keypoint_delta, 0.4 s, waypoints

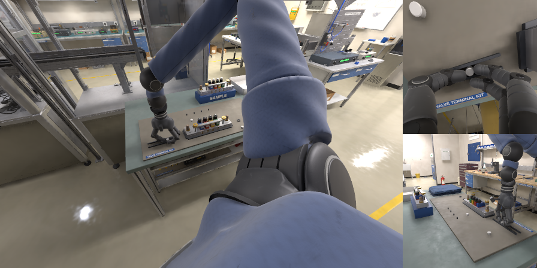R -191 572 529, 0 100 0, 100 0 0, 9, tips 0 -18 158, 15 16 160, -15 11 160. Base. Head -48 44. Camera 586, 0 70 72, 100 0 0

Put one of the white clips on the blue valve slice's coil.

R500498501509500499491500499t500503499i500497499m500497499 B500500500 E500500
